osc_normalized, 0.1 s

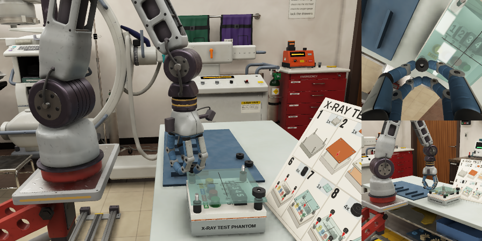R 587 -101 101, 0 1 -100, 53 -85 -1, 21, tips 19 -18 147, 18 19 147, -18 6 143, -18 -6 143. Base. Camera 540 -774 405, 5 96 -26, 100 -6 -3

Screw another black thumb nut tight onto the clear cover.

[-0.003, 0.024, 0.000, 0.001, 0.000, -0.350, 0.91, 0.000, 0.000, 0.000, 0.000, 0.000, 0.000, 0.000, 0.000, 0.000, 0.000, 0.000, 0.000, 0.000, 0.000, 0.000]
